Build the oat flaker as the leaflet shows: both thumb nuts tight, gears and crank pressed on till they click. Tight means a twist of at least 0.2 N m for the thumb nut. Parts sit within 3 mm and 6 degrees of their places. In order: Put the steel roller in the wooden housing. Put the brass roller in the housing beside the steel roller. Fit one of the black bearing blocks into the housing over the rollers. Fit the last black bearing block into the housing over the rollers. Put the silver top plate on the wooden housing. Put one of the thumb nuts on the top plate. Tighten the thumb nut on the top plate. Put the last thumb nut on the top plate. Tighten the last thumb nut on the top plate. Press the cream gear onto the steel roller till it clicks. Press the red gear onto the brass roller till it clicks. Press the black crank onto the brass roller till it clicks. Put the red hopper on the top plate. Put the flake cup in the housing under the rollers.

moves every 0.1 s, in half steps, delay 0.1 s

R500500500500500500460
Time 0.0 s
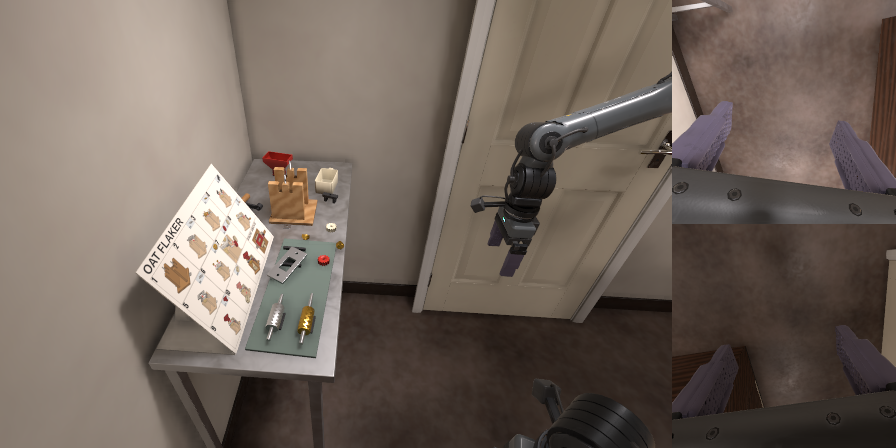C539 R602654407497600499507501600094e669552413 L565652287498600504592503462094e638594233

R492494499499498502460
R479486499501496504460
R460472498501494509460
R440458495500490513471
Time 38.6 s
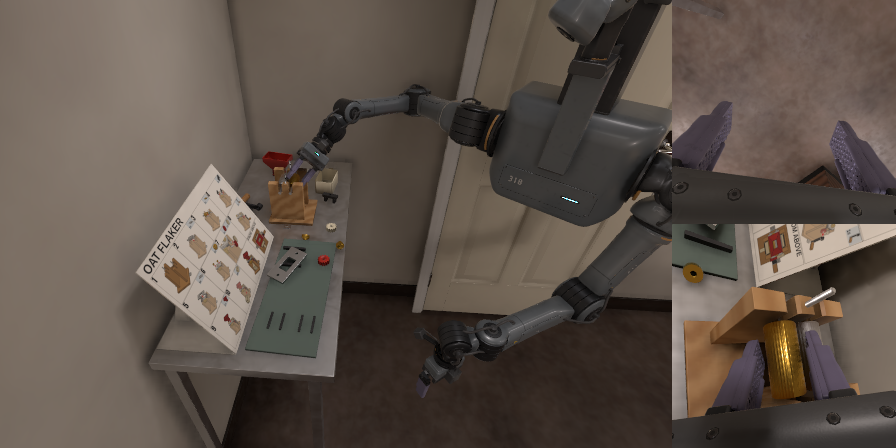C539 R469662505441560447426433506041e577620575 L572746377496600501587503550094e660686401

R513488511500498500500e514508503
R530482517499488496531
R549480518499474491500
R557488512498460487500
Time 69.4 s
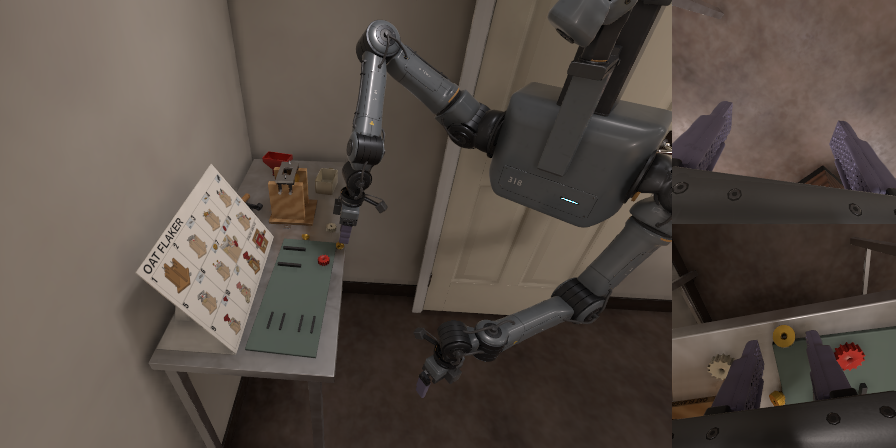C539 R510682460486599502492500400042e532559510 L572746377496600501587503550094e660687402

R496534501504496499500
R493540502503496499500
R495536502
R497528501
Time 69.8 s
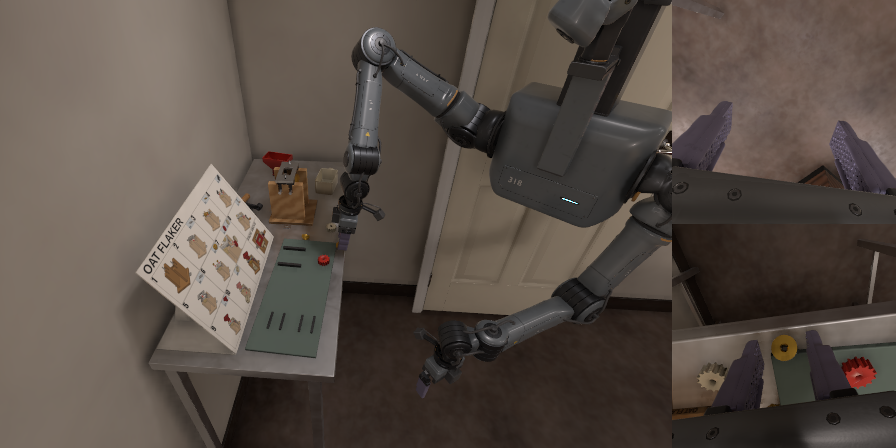C539 R509690460487599504495503400042e528563505 L572746377496600501587503550094e660687402

R499514502502500501500
R500504500
hold
R500500500500500500470
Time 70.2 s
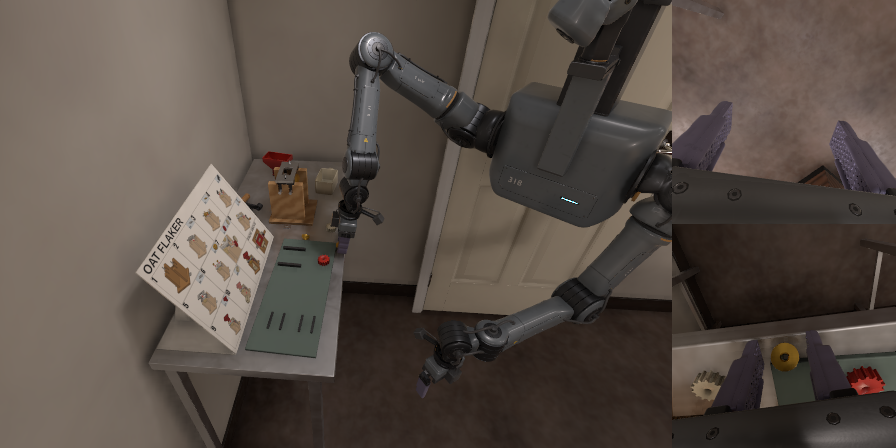C539 R509692460486599505495504400042e527565503 L572746377496600501587503550094e660687402

hold
hold
hold
hold
hold
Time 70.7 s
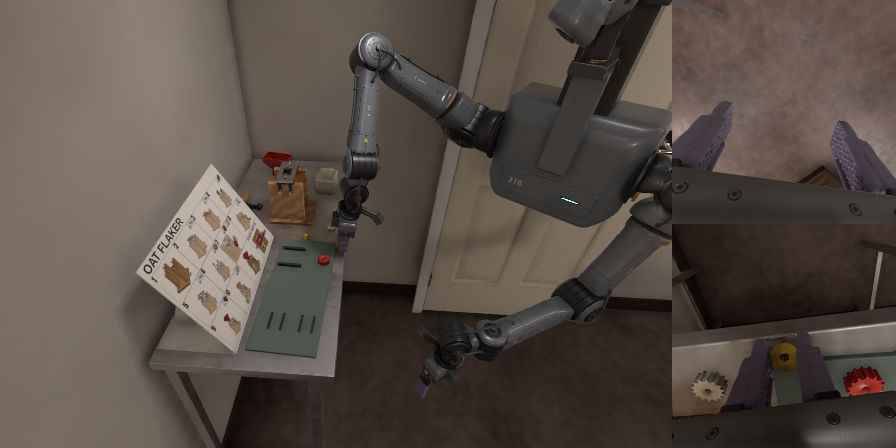C539 R509692460486599505495504400025e527565503 L572746377496600501587503550094e660687402

hold
hold
R500484500
R499466502497504501500
R501440504497516503500
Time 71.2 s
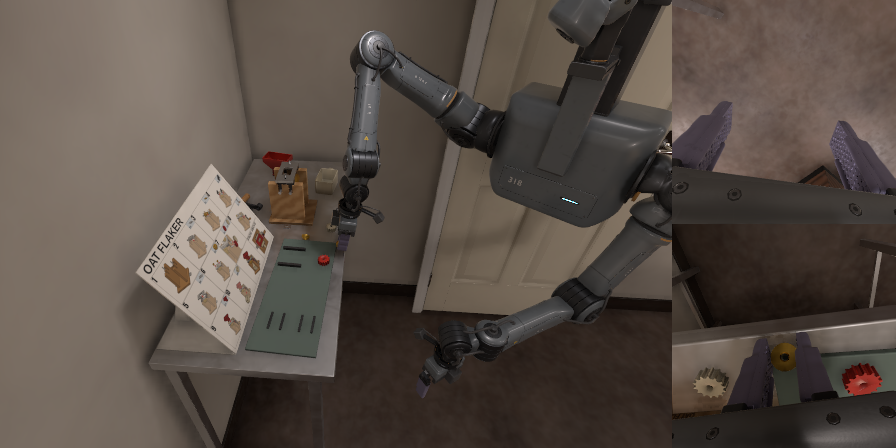C539 R509690460486599504495504400025e527564503 L572746377496600501587503550094e660687402

R505420510496528505500
R505404515493540508500
R506398517490550509500
R508396520490556509500e544482573
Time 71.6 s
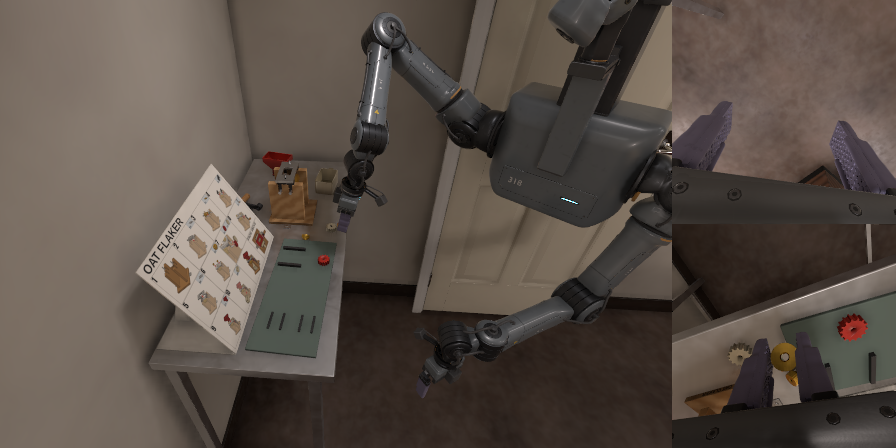C539 R510672463482598503471497404025e535556514 L572746377496600501587503550094e660687402

R506400519490556509500e539492569
R499410521488558510500e542486554
R494422521486560510500
R488440521486560510500
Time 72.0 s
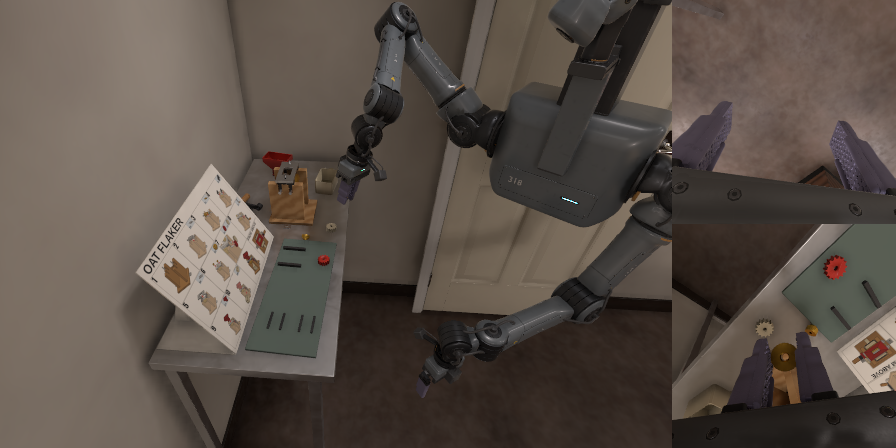C539 R510650467476597503433486427025e545552528 L572746377496600501587503550094e660687402

R483456524485560512500
R477474523483560513500
R472488524481560512500
R468494523481558510500
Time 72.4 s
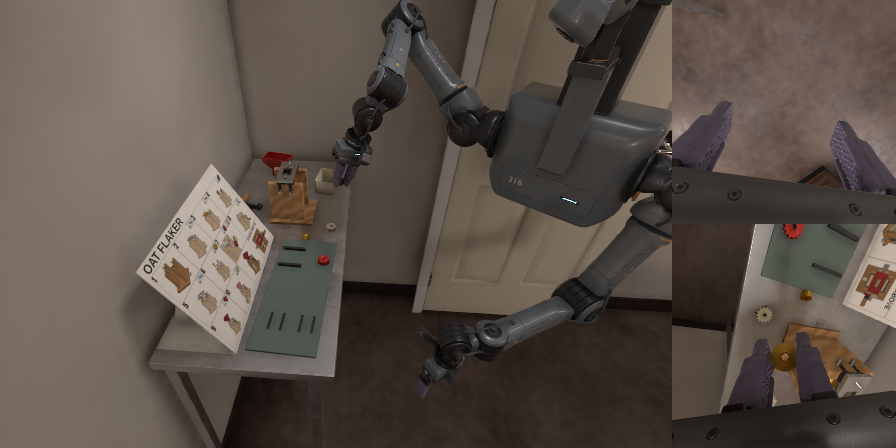C539 R506642472469595503410472467025e551551535 L572746377496600501587503550094e660687402

R468498524481558510500e507502511
R468500524479558511500e510502512
R468498524478558513500
R468498523476556513500
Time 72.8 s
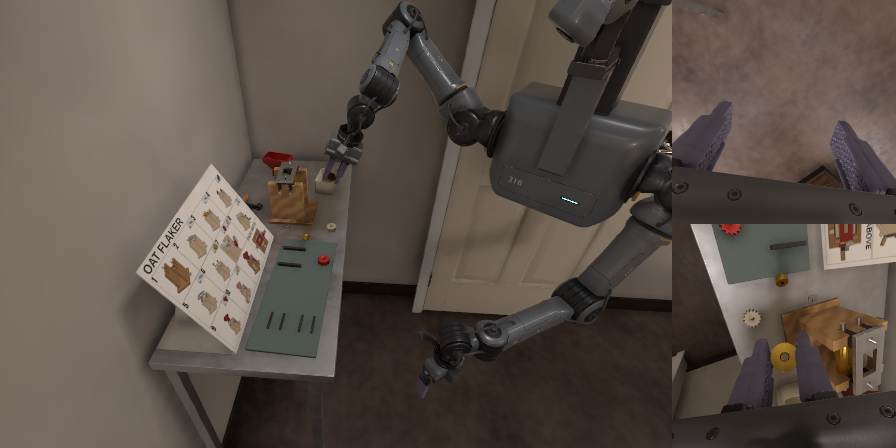C539 R499642478463593503408463514025e552553539 L572746377496600501587503550094e660687402

R468498524476556513500
R465500526475556510500
R461498524472556511500
R457498525472556511500
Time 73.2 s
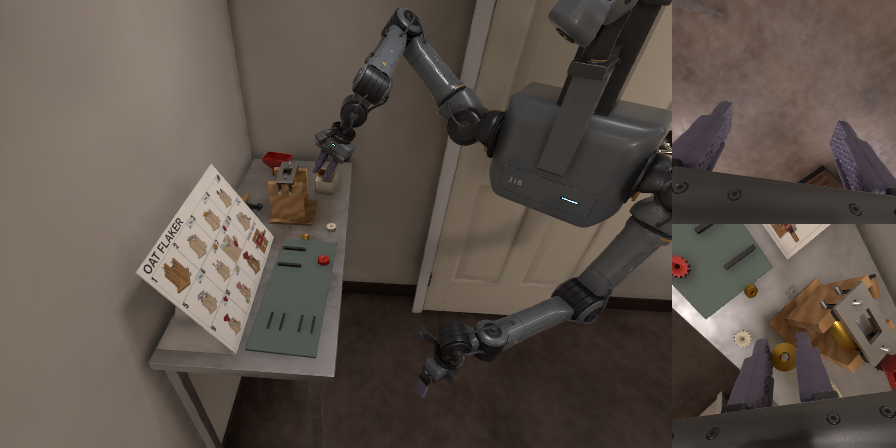C539 R491642483457590503427463557025e552557543 L572746377496600501587503550094e660687402

R453498525472554511500
R444500526472554511500
R439498527470554512500
R435498525470552512500
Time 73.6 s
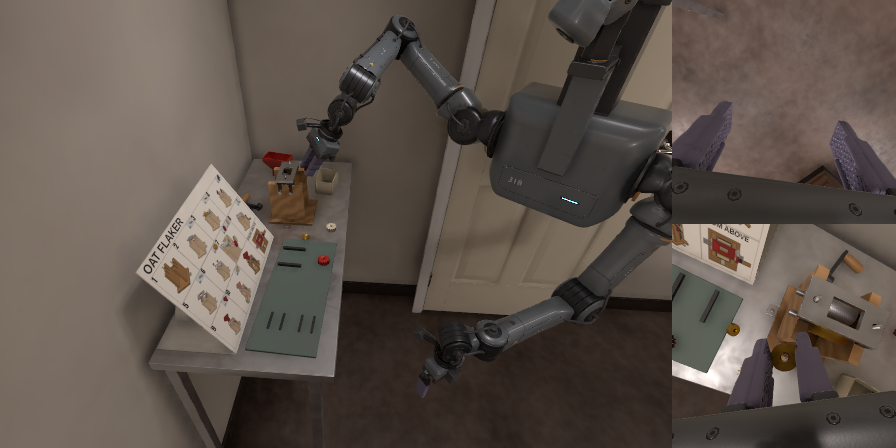C539 R480641489451587504461474589025e551562547 L572746377496600501587503550094e660687402

R433498527470552512500
R437502526472546511500
R448504521478538509500
R465510513485526507500
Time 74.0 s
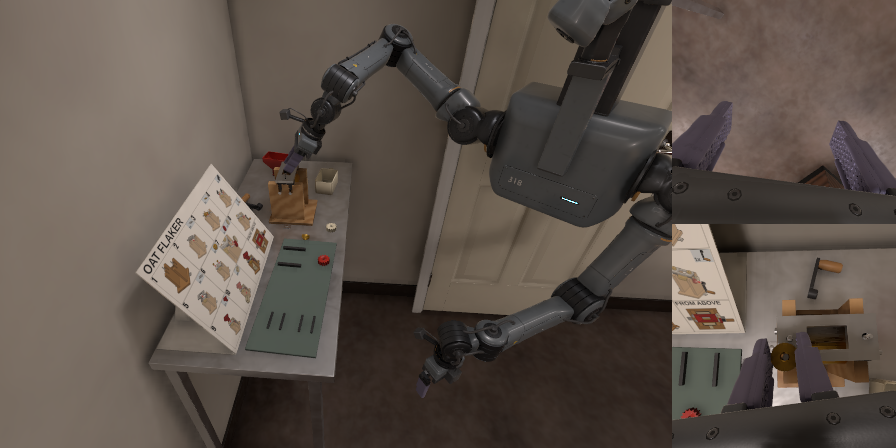C539 R466641495445583504498494600025e548568549 L572746377496600501587503550094e660687402

R480514508492514504500
R490512503497506501500
R497510501
hold
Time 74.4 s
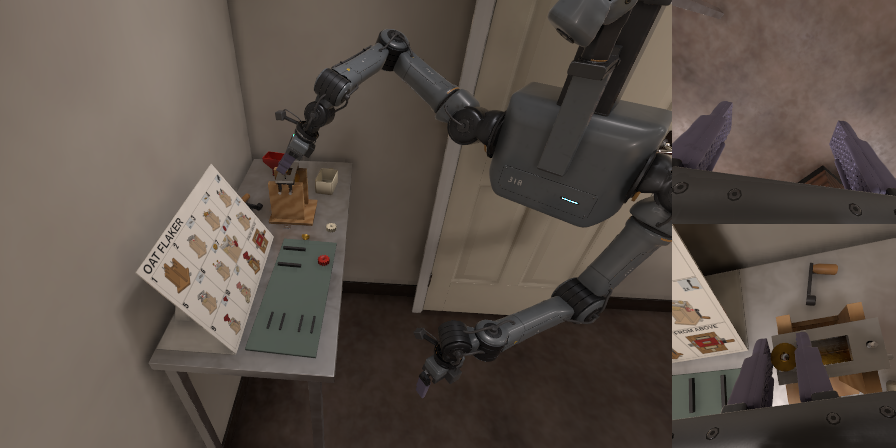C539 R462644496443582505508500600025e545571549 L572746377496600501587503550094e660687402

hold
hold
R501508498498500499500
R501516498
R500518500
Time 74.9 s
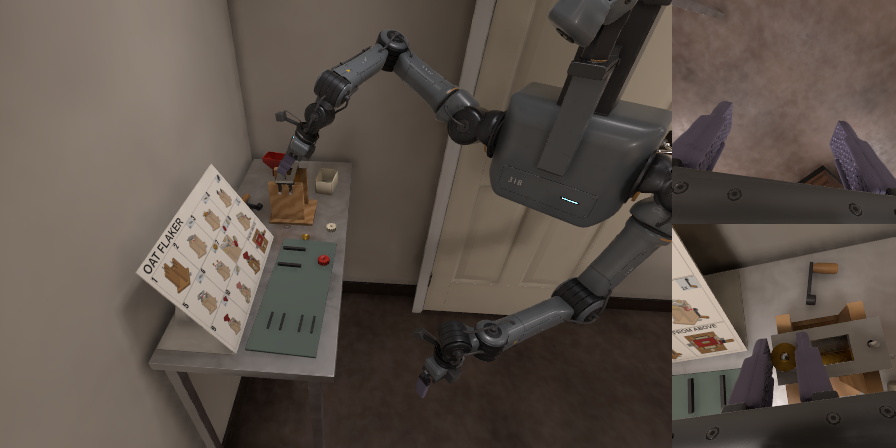C539 R462645496444582505508500600025e545572549 L572746377496600501587503550094e660687402

R500514500
R500510500
hold
hold
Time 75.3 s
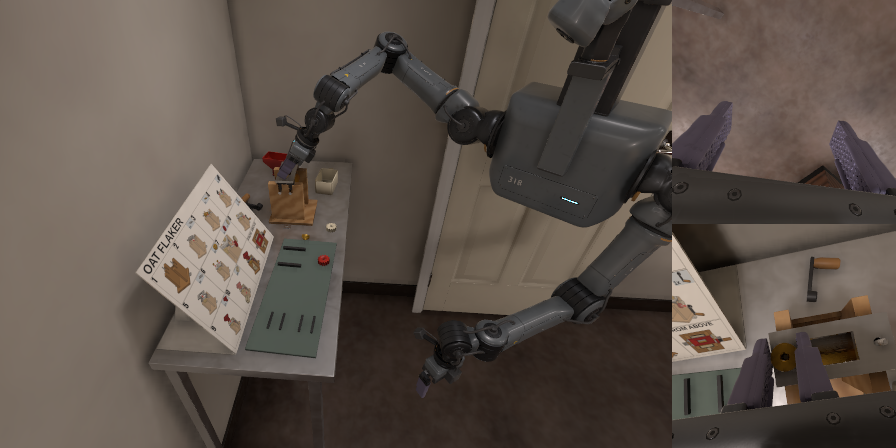C539 R462649496444583504508500600025e545573549 L572746377496600501587503550094e660687402

R500498500499500502510
hold
R500498500500500500500
hold
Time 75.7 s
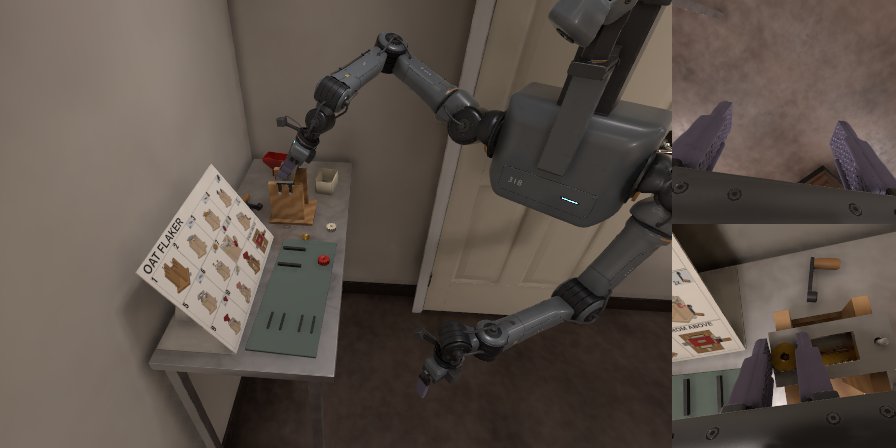C539 R462649496443582504508500600032e545573549 L572746377496600501587503550094e660687402

R500500500501500498500
R503502499499500491500
R503502499497500480500
R502504501497500463500e476492468
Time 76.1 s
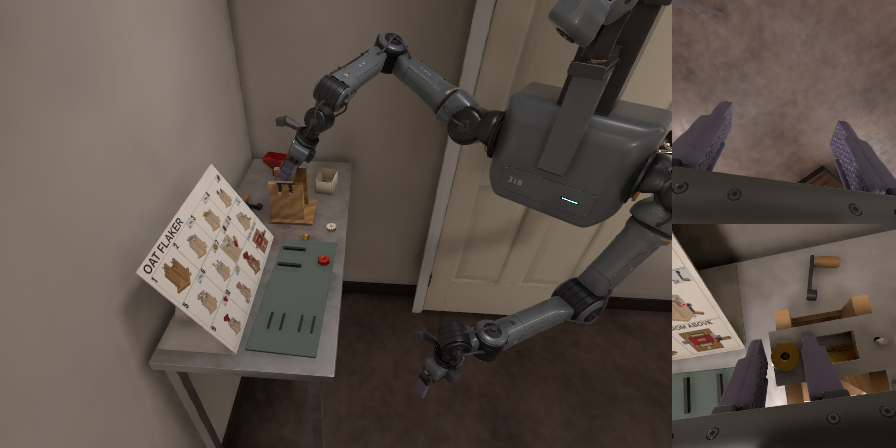C539 R462649496446584504508500600035e544573549 L572746377496600501587503550094e660687402

R503504503497500450500e469466440
R506504502496500445500
R507504498496500447500e459470413
R508506496496500458500e468474418
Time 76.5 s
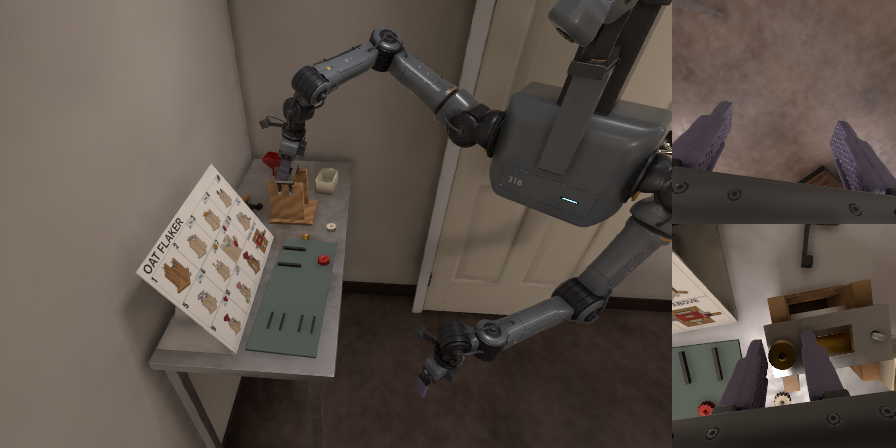C539 R463649496477597502508500600035e538569538 L572746377496600501587503550094e660687401

R506502496498500471485e480478433
R504502499499500485500
hold
hold
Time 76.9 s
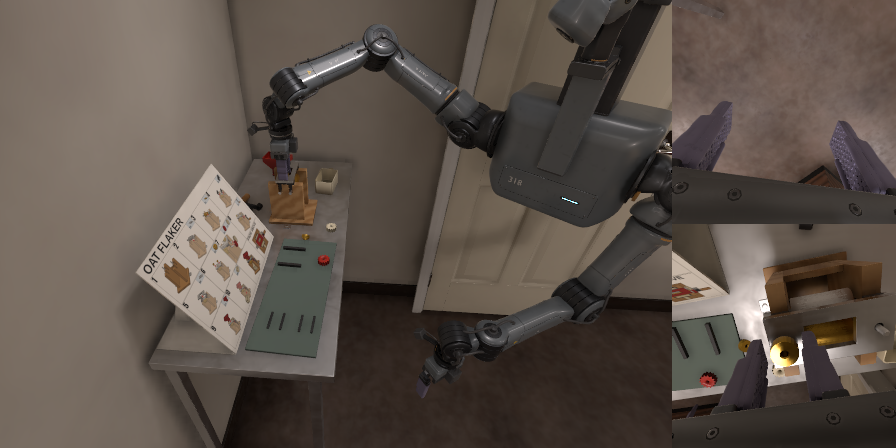C539 R464650496500600500508500600035e533564524 L572746377496600501587503550094e660687401

hold
hold
hold
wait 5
R501502503500548500500e501502504
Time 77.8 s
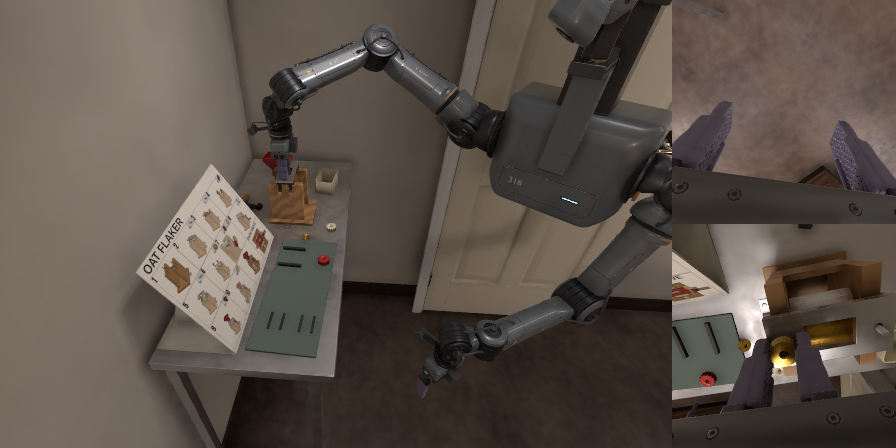C539 R464650496500600500508500600025e533564524 L572746377496600501587503550094e660687402

R501502503500596500500e500506506
R501502503500614500500e499502502
R501502503500616500500e500498500
R501502503500614500500e499502502
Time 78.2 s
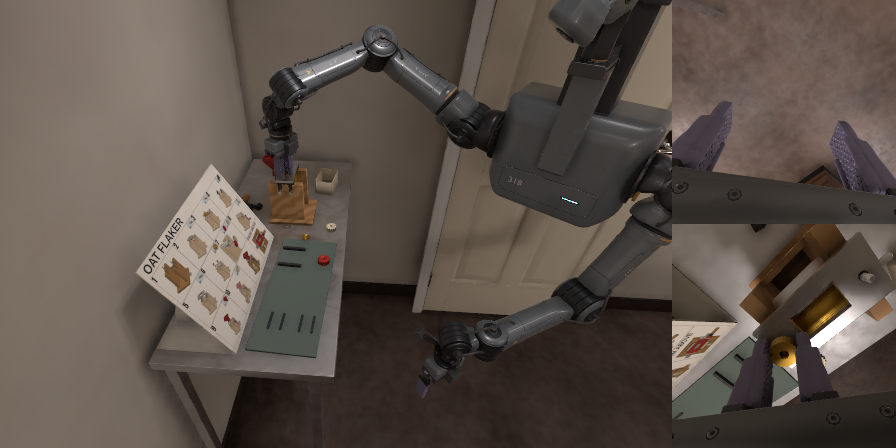C539 R464650496500600500570500572025e533565524 L572746377496600501587503550094e660687402

R501502503500614500500e499502502
R501502503500616500500e499502502
R501502503500616500500e499504502
R501502503500614500500e500502500
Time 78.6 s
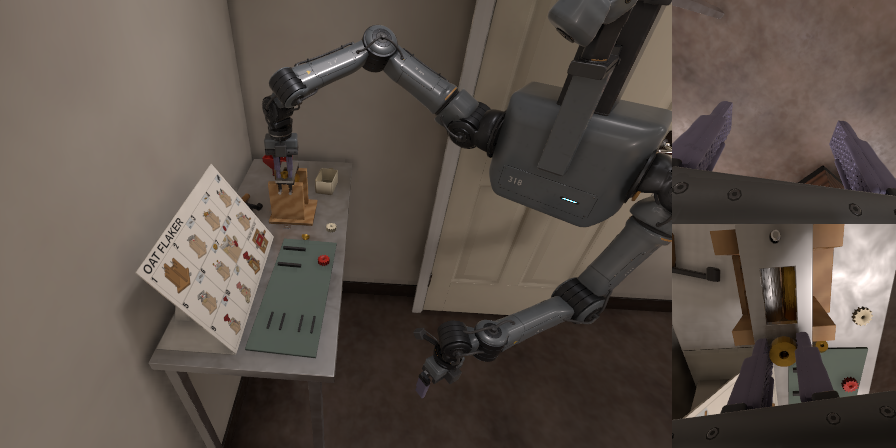C539 R464650496500600500600500493025e533565524 L572746377496600501587503550094e660687401

R501502503500614500500e500498500
R501502503500616500500e497500501
R501502503500616500500e498502499
R501502503500614500500e501500498
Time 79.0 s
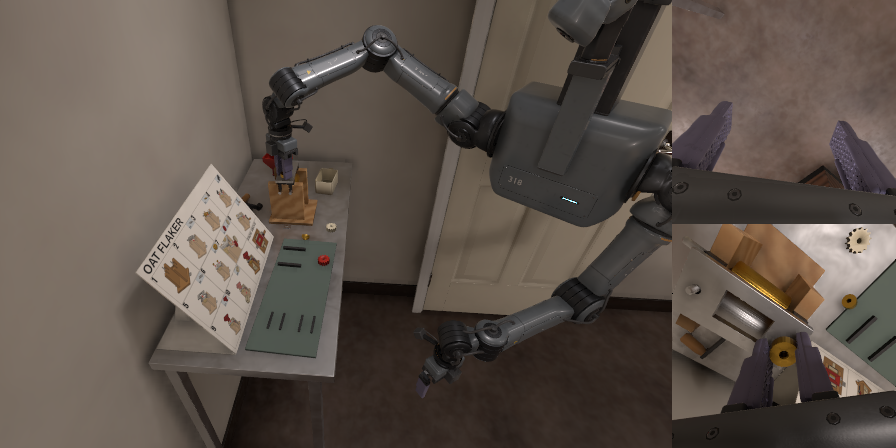C539 R464650496500600500559500419025e533565525 L572746377496600501587503550094e660687402

R501502503500614500500
R501502503500614500500e496508505
R501502503500608500510e497502501
R502502501500568500508
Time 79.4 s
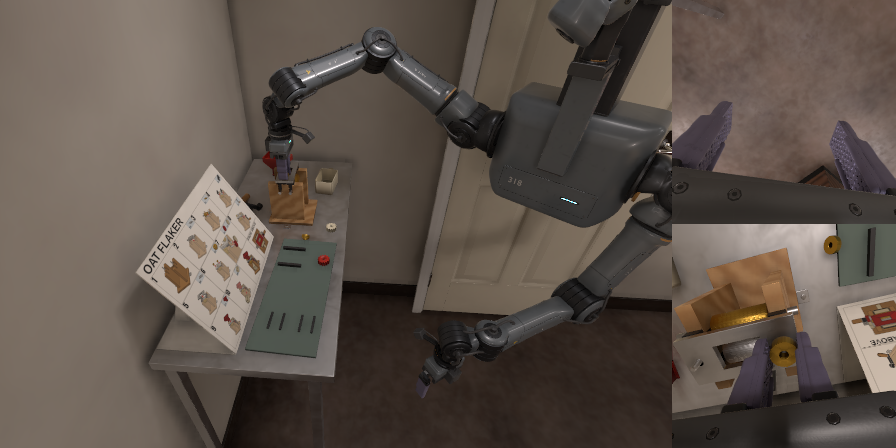C539 R464650496500600500477500403025e532566525 L572746377496600501587503550094e660687402

hold
R502502501500498500500
R502502501500480500500
R498500499500442500500
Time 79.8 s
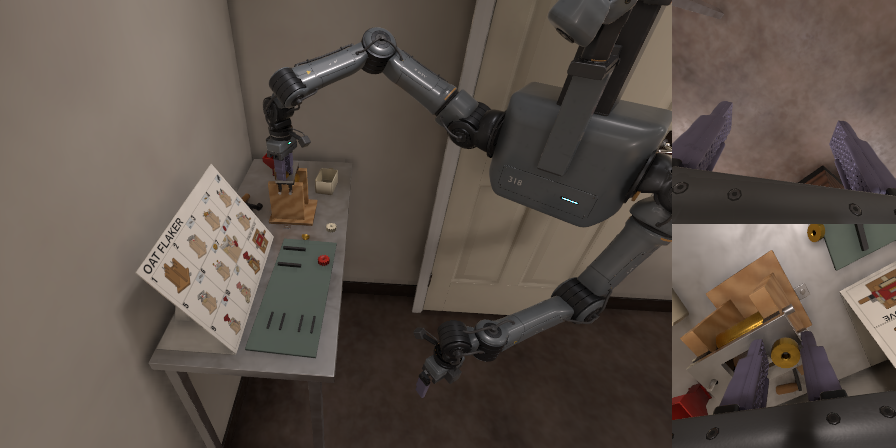C539 R464651496500600500461500408033e532566525 L572746377496600501587503550094e660687402

R498498499500406500500
R500498500500390500500
R500500500500386500500e512470479
R500500500500386500500
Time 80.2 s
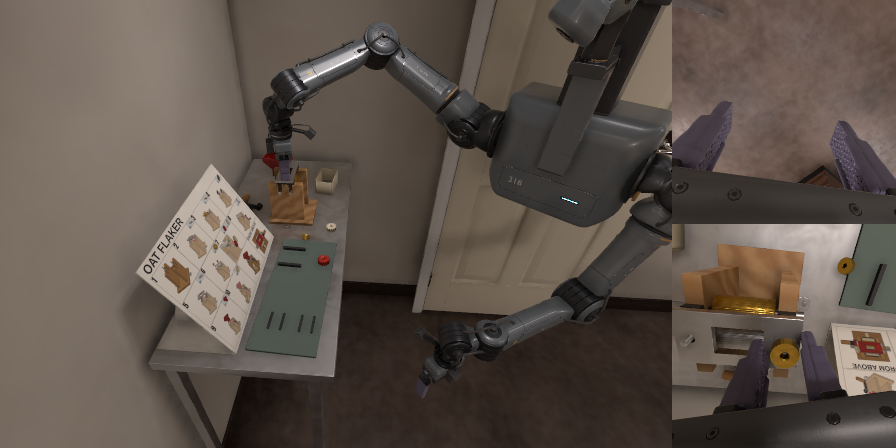C539 R464650496500600500530500405033e533563523 L572746377496600501587503550094e660687402

R500500500500386500500
R500500500500386500500
R500500500500386500500
R500500500500386500500
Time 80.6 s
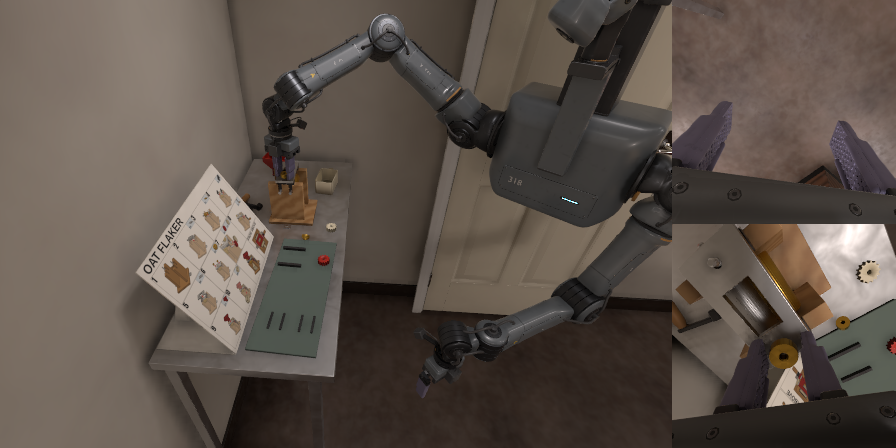C539 R464651496500600500592500461033e536557518 L572746377496600501587503550094e660687402

R500500500500386500500e506486483
R500500500500386500500e501498498
R499500502500386500500e499502504
R499500502500386500500e499500502
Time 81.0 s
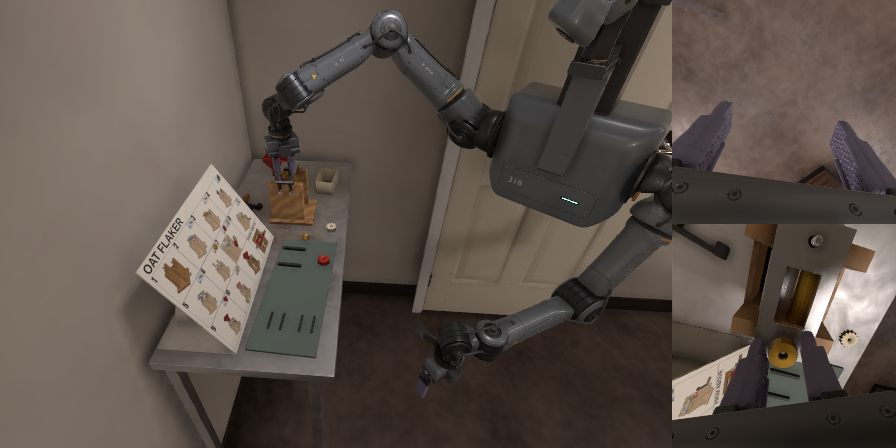C539 R464650496500600500589500546033e537554515 L572746377496600501587503550094e660687402

R500500500500386500500e503498499
R500500500500386500500e502500501
R500500500500386500500e502500501
R500500500500386500500e501500503
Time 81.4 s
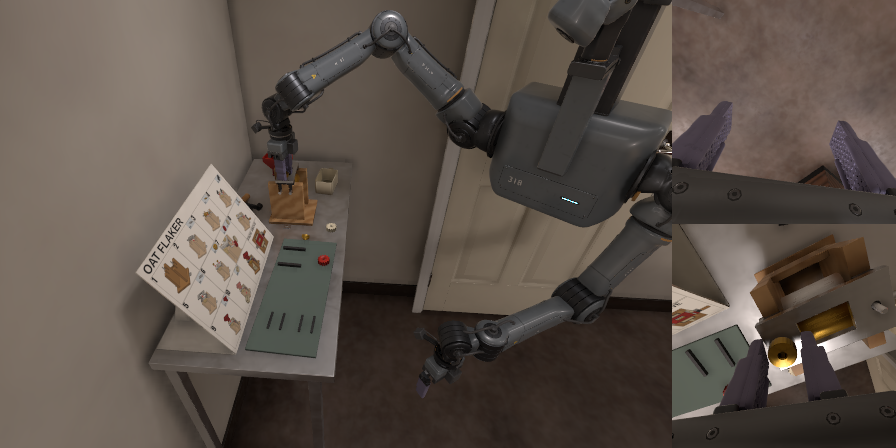C539 R464650496500600500522500597033e537554515 L572746377496600501587503550094e660687401

R500500500500384500500e502500501
R500500500500384500500e502498501
R500500500500386500500e501498498
R500500500500386500500e501498498
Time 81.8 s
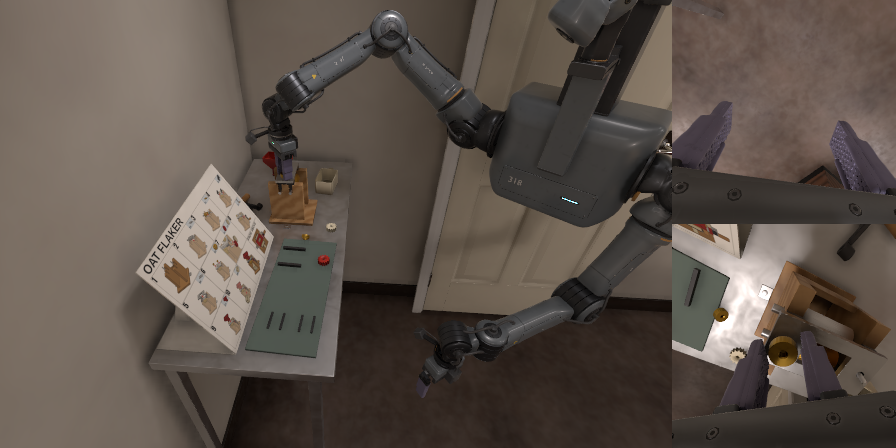C539 R464650496500600500439500579033e537554515 L572746377496600501587503550094e660687402

R500500500500386500500e501498498
R500500500500386500500e500498500
R500500500500386500500e500500500
R500500500500386500500
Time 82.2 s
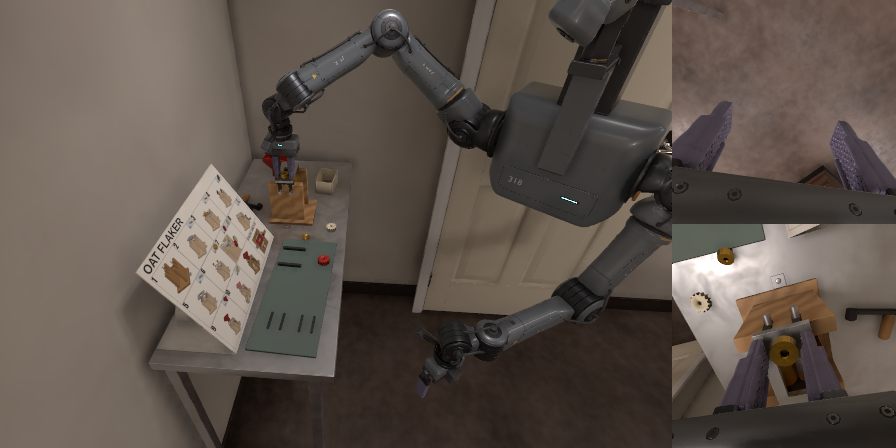C539 R464650496500600500400500505033e537554514 L572746377496600501587503550094e660687401

R500500500500394500487
R500498500500432500500
hold
R500500500500496500500
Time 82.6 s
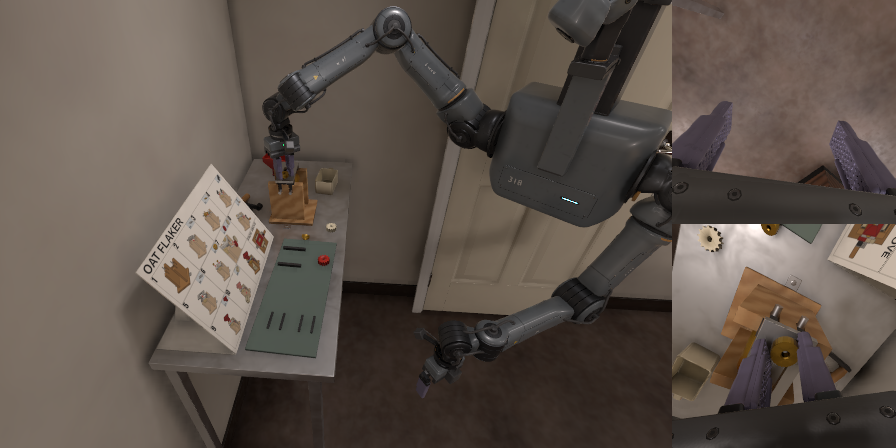C539 R464650496500600500416500445025e538551511 L572746377496600501587503550094e660687402

hold
hold
R502500501500502500495
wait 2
R502500501501546498500e494514517
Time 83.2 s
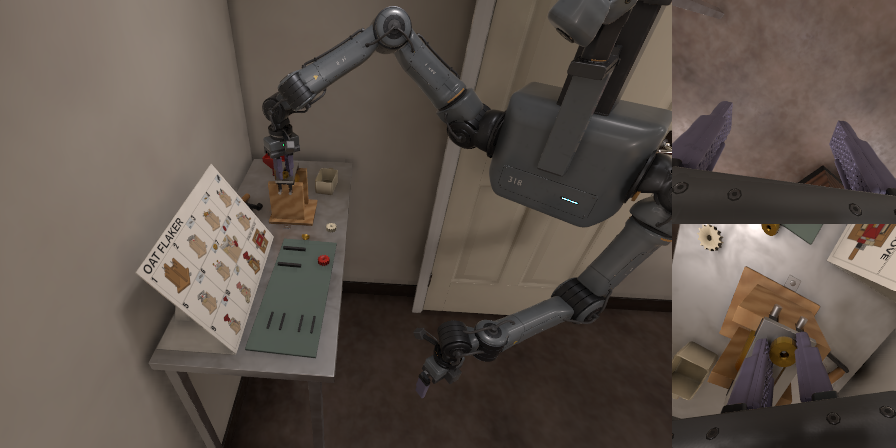C539 R464650496499600500416499445025e539551511 L572746377496600501587503550094e660687402

R502502501500592500500
R502502501498608499500
R502502501498610499500
R502502501500608500500
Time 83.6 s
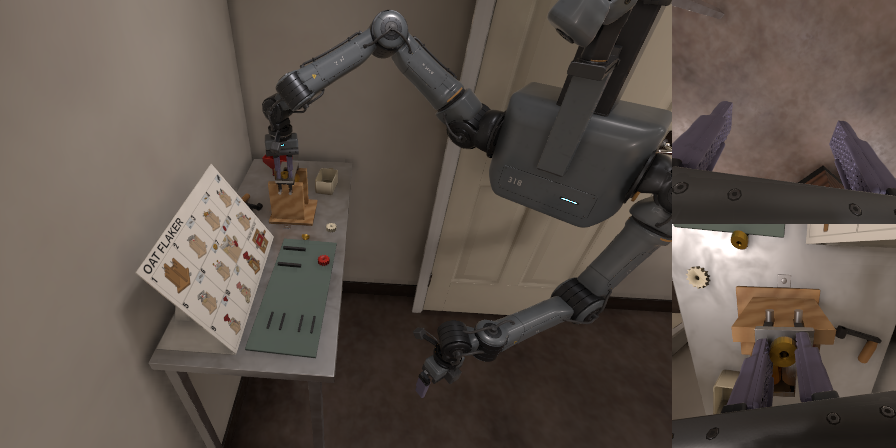C539 R464650496500600500400500497025e537555516 L572746377496600501587503550094e660687402

R502502501500608500500
R502502501500610500500
R500502500500610500500
R500502500500608500500
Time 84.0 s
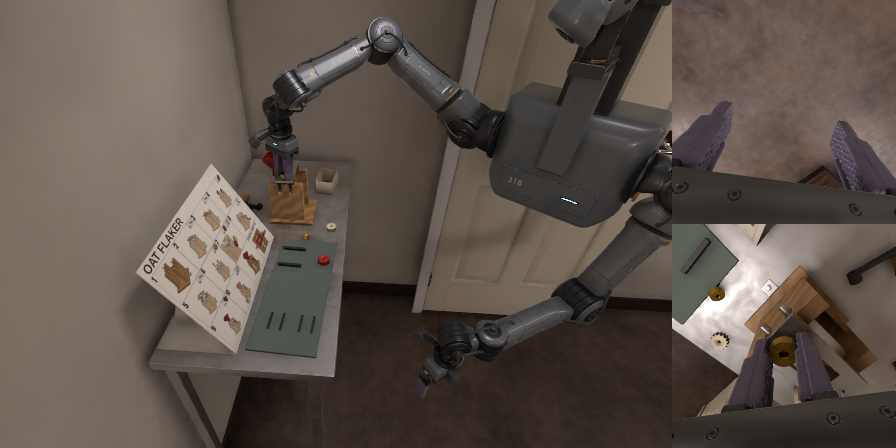C539 R464650496500600500430500572025e535560521 L572746377496600501587503550094e660687402

R500502500500608500500
R499502502500610500500
R499502502500610500500e495512509
R499502502500608500500e499500502
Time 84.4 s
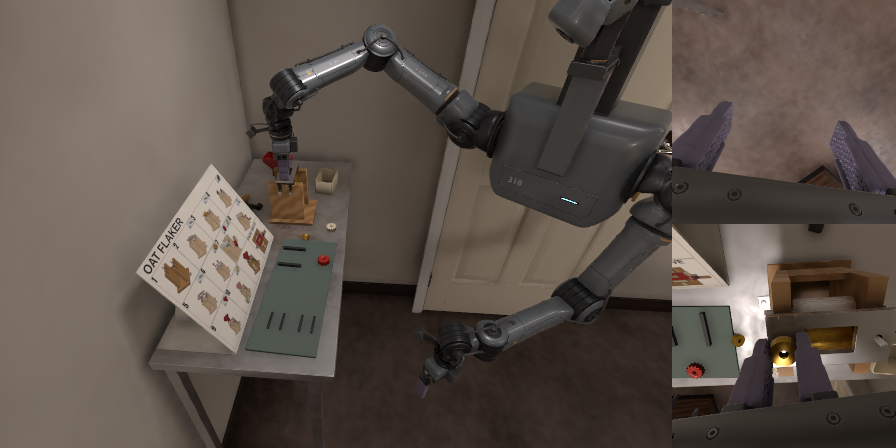C539 R464650496500600500506500600025e533565524 L572746377496600501587503550094e660687402

R499502502500608500500e503496499
R499502502500608500500e501502503
R499502502500610500500e499502502
R499502502500610500500e502498501
